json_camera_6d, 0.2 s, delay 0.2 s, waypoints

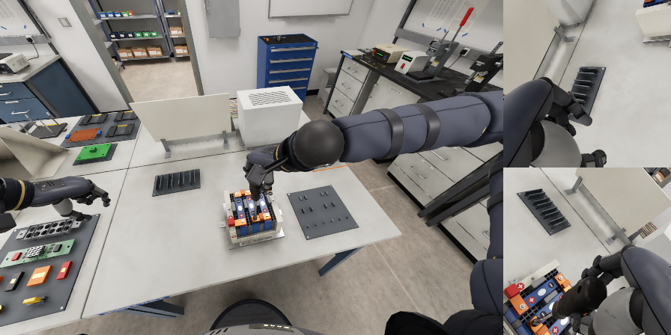R 18 42 463, -5 69 72, -58 -61 54, 22, tips 16 29 124, 24 69 125, 6 63 125, -10 43 56, -22 42 51. L -418 114 480, 0 67 74, -53 63 -57, 19, tips 15 -23 125, 16 -70 125, 6 -43 74, -10 -40 66, -21 -39 59. Base. Camera 674, 0 -67 -74
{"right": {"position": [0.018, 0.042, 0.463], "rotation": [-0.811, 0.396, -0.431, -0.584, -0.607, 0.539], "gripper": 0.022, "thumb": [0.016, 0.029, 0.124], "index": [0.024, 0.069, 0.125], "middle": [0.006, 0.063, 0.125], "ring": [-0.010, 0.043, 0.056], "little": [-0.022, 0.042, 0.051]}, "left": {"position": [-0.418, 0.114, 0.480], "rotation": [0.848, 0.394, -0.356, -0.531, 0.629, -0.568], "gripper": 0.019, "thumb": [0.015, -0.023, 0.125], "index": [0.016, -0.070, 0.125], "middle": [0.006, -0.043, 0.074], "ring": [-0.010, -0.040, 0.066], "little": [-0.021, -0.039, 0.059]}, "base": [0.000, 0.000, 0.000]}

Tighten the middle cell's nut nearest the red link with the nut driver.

{"right": {"position": [0.020, 0.044, 0.460], "rotation": [-0.964, 0.159, -0.215, -0.262, -0.720, 0.642], "gripper": 0.007, "thumb": [0.018, 0.049, 0.117], "index": [0.022, 0.052, 0.120], "middle": [0.007, 0.062, 0.125], "ring": [-0.011, 0.043, 0.056], "little": [-0.022, 0.042, 0.051]}, "left": {"position": [-0.417, 0.113, 0.480], "rotation": [0.848, 0.394, -0.356, -0.531, 0.629, -0.568], "gripper": 0.019, "thumb": [0.016, -0.023, 0.125], "index": [0.015, -0.070, 0.125], "middle": [0.006, -0.044, 0.074], "ring": [-0.010, -0.040, 0.066], "little": [-0.021, -0.039, 0.059]}, "base": [0.000, 0.000, 0.000]}
